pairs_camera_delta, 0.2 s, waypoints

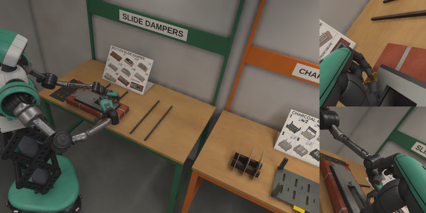R -381 7 1733, -37 18 91, -30 -95 7, 96, tips 15 -8 124, 21 102 125, 4 103 125, -13 103 121, -27 98 105. L -339 -26 2028, 6 71 71, -89 36 -29, 2, tips 18 -34 106, 18 -57 107, 6 -45 63, -10 -43 56, -22 -41 51. Base. Camera 1397, 8 -75 -66

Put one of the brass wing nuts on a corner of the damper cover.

R: position x=+1 y=+1 z=+0 rotation rx=+0.1 ry=+0.3 rz=+0.1 grip=+1 thumb thumb_x=+0 thumb_y=+0 thumb_z=+0 middle middle_x=+0 middle_y=+1 middle_z=+0 ring ring_x=+0 ring_y=+1 ring_z=+1 little little_x=-1 little_y=+3 little_z=-2 | L: position x=+1 y=+0 z=+1 grip=-1 thumb thumb_x=-1 thumb_y=-3 thumb_z=-1 index index_x=+1 index_y=+4 index_z=-2 middle middle_x=+0 middle_y=+0 middle_z=+0 ring ring_x=+0 ring_y=+0 ring_z=+0 little little_x=+1 little_y=+1 little_z=+1 | base forward=+0 left=+0 turn_left=+0.0
